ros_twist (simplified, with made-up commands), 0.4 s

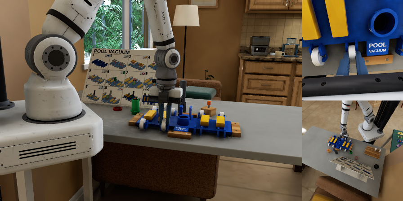R 435 22 865, -1 0 -100, 72 -70 -1, 13. Base. Camera -60 -752 1169, 48 84 -24, 87 -49 2

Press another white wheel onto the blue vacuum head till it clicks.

twist: {linear: {x: 0.000, y: 0.000, z: -0.023}, angular: {x: 0.00, y: 0.00, z: 0.00}}
gripper: {position: 0.000}
cmd_vel: {linear: {x: 0.000, y: 0.000}, angular: {z: 0.000}}
